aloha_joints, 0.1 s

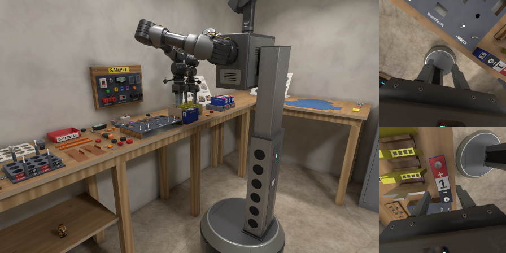R joints 108 -5 -128 102 -48 10 101, 458 -16 997, 0 0 -100, -100 -6 0, 62. L joints 108 25 -120 135 -63 -3 34, 380 190 1033, 0 0 -100, 34 -94 0, 46. Torso joints 844. Base. Camera -533 1231 1321, 60 -74 -30, -78 -62 0
[1.884, 0.438, -2.086, 2.352, -1.106, -0.052, 0.600, 0.42, 1.888, -0.088, -2.230, 1.782, -0.840, 0.174, 1.767, 0.57, 0.844, 0.000, 0.000, 0.000]

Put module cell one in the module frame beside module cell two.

[1.883, 0.438, -2.086, 2.349, -1.105, -0.051, 0.598, 0.42, 1.823, -0.096, -2.256, 1.746, -0.839, 0.137, 1.750, 0.57, 0.844, 0.000, 0.000, 0.000]
